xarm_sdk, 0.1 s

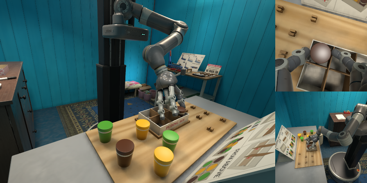R 611 -51 83, 60 13 -79, 20 -98 0, 52, tips 0 -39 176, 30 111 167, 0 36 178, -30 112 166. Base. Camera 880 -559 341, -70 63 -34, 65 76 8
arm.set_servo_cartesian([610.7, -50.8, 83.1, -179.8, -38.0, 11.5])
arm.set_gripper_position(290)
arm.move_thumb(0.0, -39.3, 176.2)
arm.move_index(30.3, 110.9, 167.2)
arm.move_middle(0.0, 36.0, 178.4)
arm.move_ring(-30.3, 111.8, 166.5)
base.move(0.0, 0.0, 0.0)

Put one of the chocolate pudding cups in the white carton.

arm.set_gripper_position(324)
arm.move_thumb(0.0, -42.0, 176.2)
arm.move_index(30.3, 119.4, 161.7)
arm.move_middle(0.0, 39.0, 178.4)
arm.move_ring(-30.3, 119.2, 161.5)
base.move(0.2, 0.0, 0.0)
